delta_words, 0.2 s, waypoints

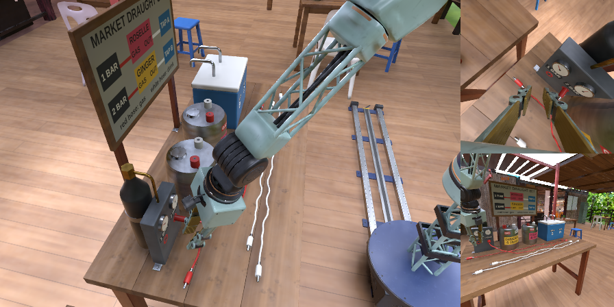R -97 717 440, -36 93 6, -34 -19 92, 33. Camera 851, 1 68 73, 100 -1 0

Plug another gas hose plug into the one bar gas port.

R left 1 down 8 near 14 tipnear 2 ccw 8 tipright 3
